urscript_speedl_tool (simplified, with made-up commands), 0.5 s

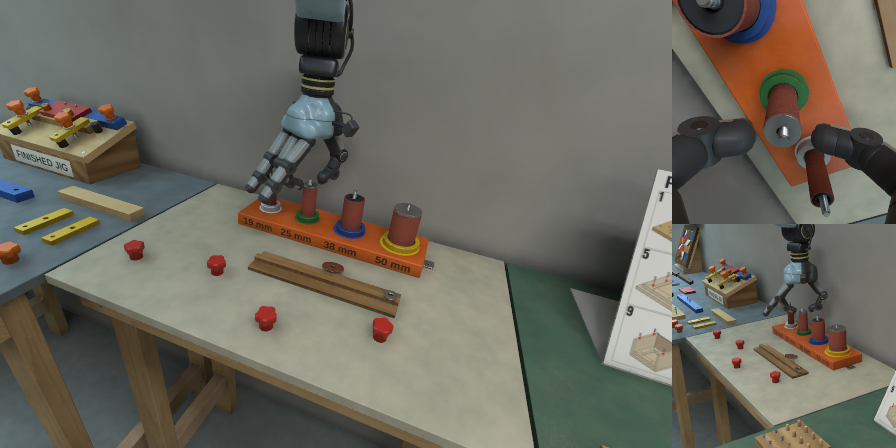R -22 273 641, 0 100 0, -74 0 -67, 40, tips 0 -33 158, 30 125 157, 0 30 161, -30 118 163. Camera 384, 6 49 87, 99 -12 0

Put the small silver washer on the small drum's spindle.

speedl(in_tool([0.000, -0.001, -0.028, 0.00, 0.00, 0.00]), a=5)
rq_move(198)
set_thumb([0.000, 0.005, -0.003])
set_index([0.000, -0.006, 0.004])
set_middle([0.000, -0.010, -0.004])
set_ring([0.000, -0.003, 0.000])
